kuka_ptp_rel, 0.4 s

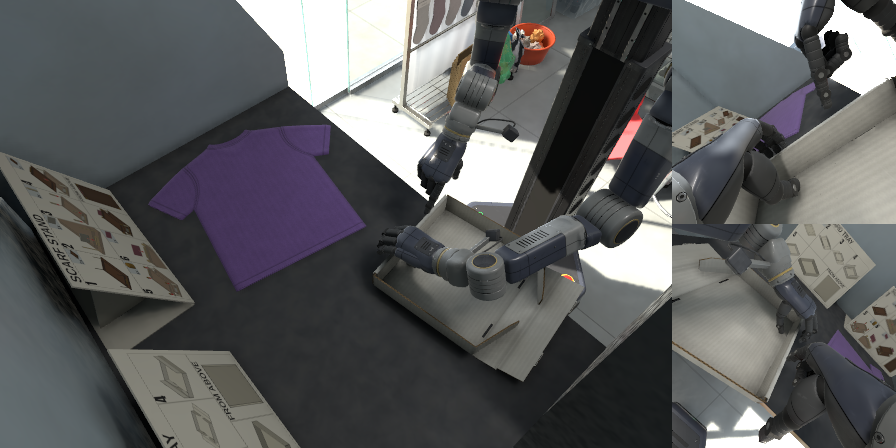R joints -34 -4 3 125 -11 -88 17, 357 -67 839, -5 -1 -100, 98 20 -5, 72, tips 15 -13 123, 16 105 124, 6 43 74, -10 40 66, -21 39 60. L joints 5 28 -19 64 71 -72 -80, 513 -32 794, 7 -45 -89, -13 88 -45, 46, tips 15 -16 124, 21 -77 125, 4 -77 125, -13 -77 122, -27 -80 109. Torso joints 559. Base. Camera 970 356 1738, -34 -47 -82, -77 64 -4

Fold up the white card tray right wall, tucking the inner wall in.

R: GRIP(71.2)
L: PTP_REL {A1 -0.10, A2 -0.05, A3 -0.03, A4 0.01, A5 -0.01, A6 0.13, A7 0.02}
L: GRIP(38.8)
L: SET_thumb({thumb_x -0.6, thumb_y -5.6, thumb_z 0.2})
L: SET_index({index_x 0.0, index_y 4.2, index_z 0.0})
L: SET_middle({middle_x -0.1, middle_y 3.5, middle_z 0.1})
L: SET_ring({ring_x -0.1, ring_y 4.9, ring_z 0.0})
L: SET_little({little_x 0.5, little_y 3.3, little_z 0.1})
